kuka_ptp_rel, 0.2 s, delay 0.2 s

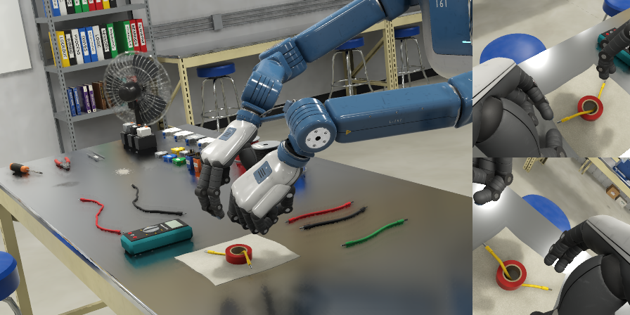R joints 67 18 -76 75 -144 66 -124, 913 -3 1018, 3 0 -100, 100 9 3, 77, tips 21 17 177, 34 115 178, 9 115 178, -14 58 90, -31 56 82. L joints 62 25 -52 50 82 -66 4, 932 172 1024, -32 -41 -85, -93 33 19, 6, tips 25 -47 154, 25 -87 157, 9 -62 102, -14 -57 92, -31 -56 81. Torso joints 544. Camera 1664 1466 1547, -45 -86 -25, -86 49 -13

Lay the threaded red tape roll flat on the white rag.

R: PTP_REL {A1 0.09, A2 0.60, A3 0.11, A4 0.88, A5 0.19, A6 0.37, A7 0.05}
R: GRIP(76.2)
L: PTP_REL {A1 -0.13, A2 0.66, A3 0.22, A4 0.94, A5 0.03, A6 -0.37, A7 0.35}
L: GRIP(6.4)
L: SET_ring({ring_x 0.1, ring_y 0.2, ring_z 1.3})
L: SET_little({little_x 0.2, little_y 0.0, little_z 0.9})
